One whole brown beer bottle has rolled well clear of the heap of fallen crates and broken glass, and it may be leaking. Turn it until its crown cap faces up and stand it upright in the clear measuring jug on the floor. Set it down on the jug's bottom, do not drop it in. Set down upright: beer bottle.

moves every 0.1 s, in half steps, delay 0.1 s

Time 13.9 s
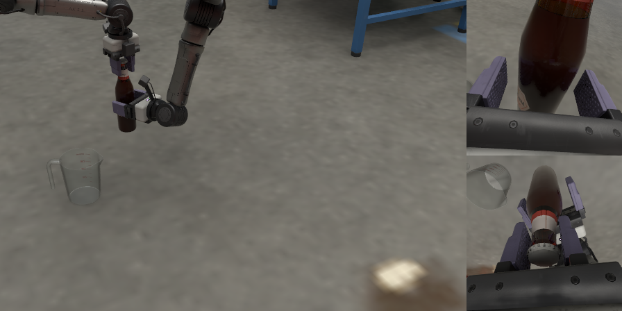C534 R422681641500600500572500569036e349613612 L422706641415505552552500585090e483627635

R474494468 L584490452
R454492447e450494457 L577486453
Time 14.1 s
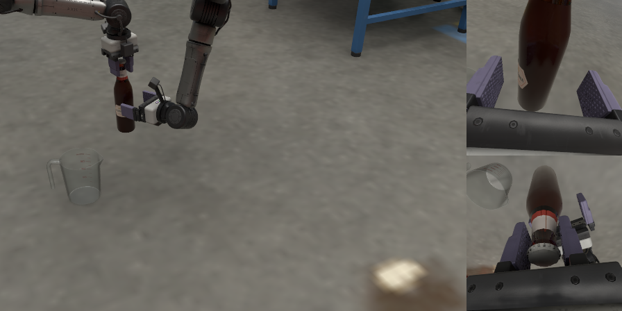C534 R421681639500600500572500569036e348612611 L431705636415505552552500585094e487627637

R437494432 L559486461
R426496421 L537488471
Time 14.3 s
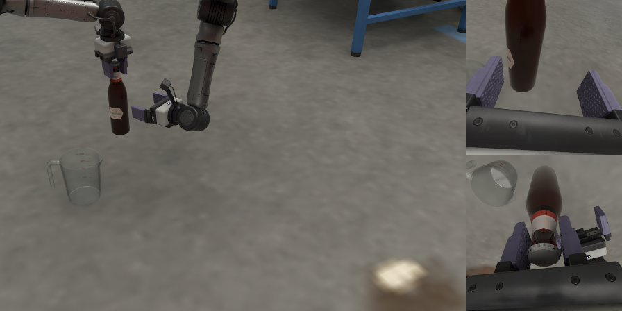C534 R416681633500600500572500569036e343612607 L439704632415505552552500585094e491627639

R423498417 L517494485
R423498419 L507498495
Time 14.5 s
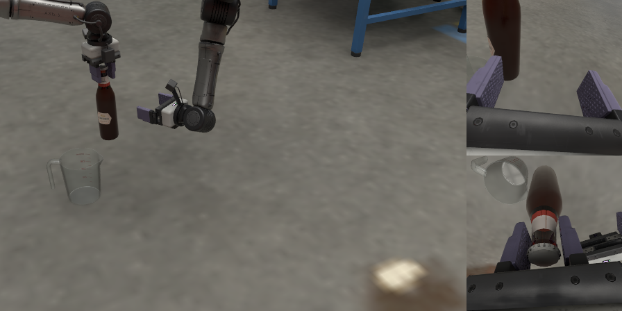C534 R408681625500600500572500569036e336610600 L442703629415505552552500585094e493627640

R430500426
R439502432e449478430
